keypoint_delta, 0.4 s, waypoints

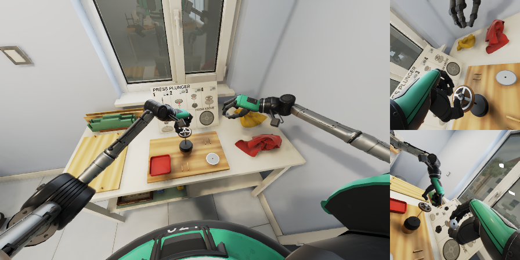R 151 395 456, -53 82 23, -75 -57 32, 17, tips 15 30 124, 24 62 125, 6 62 125, -11 43 56, -22 42 51. L -51 473 442, 4 100 6, -63 7 -77, 17, tips 17 -24 107, 17 -69 107, 6 -43 74, -10 -40 66, -22 -39 60. Base. Head -9 47. Camera 1436, 0 74 67, 100 0 0

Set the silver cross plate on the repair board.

R500500500490492505511508496t501511497i499493498m500494498r500500500l500500500 L498529498498500497503499504t500500500i500499500m500499500r500500499l501500500 B500500500
